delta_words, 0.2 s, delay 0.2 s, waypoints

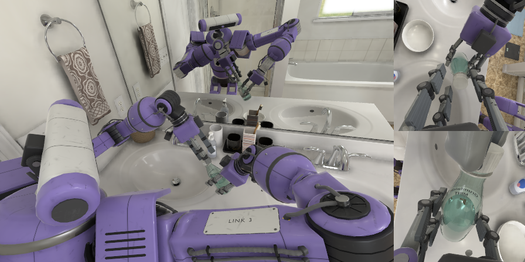R 29 645 510, -48 81 34, 49 -7 87, 61. L -15 523 534, 46 87 -19, 10 -26 -96, 46. Camera 748, -6 60 80, 100 9 0

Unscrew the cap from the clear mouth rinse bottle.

R up 1 near 1 close 12 L right 3 down 6 near 2 tipaway 0 close 40
